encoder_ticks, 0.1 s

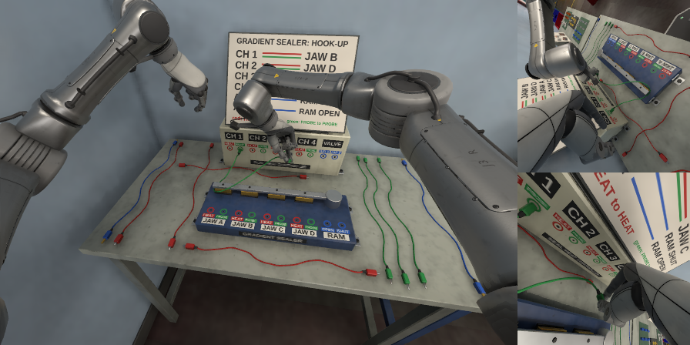R joints 95 26 -86 58 -110 102 -113, 690 -91 151, -38 -33 -86, 84 -51 -18, 0, tips 20 54 128, 16 73 137, 7 49 67, -11 47 60. L joints 72 46 -34 93 78 -95 -50, 739 202 315, 44 29 -85, 4 94 35, 15, tips 15 -29 134, 16 -72 135, 7 -47 80, -11 -43 72. Torso joints 737. Base. Head 0 41. Camera 141 1 583, 75 0 -66, 0 -100 0
3123,2338,1068,2708,797,3206,766,0,20,54,128,16,73,137,7,49,67,-11,47,60,2872,2566,1665,3102,2940,963,1474,15,15,-29,134,16,-72,135,7,-47,80,-11,-43,72,737,0,0,2048,2047,2518

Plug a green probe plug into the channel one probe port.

3106,2314,1016,2667,757,3219,775,0,28,86,105,27,20,110,7,49,66,-11,47,60,2872,2557,1662,3112,2935,968,1483,14,15,-29,134,16,-73,135,6,-47,80,-11,-43,71,737,0,0,2048,2047,2518
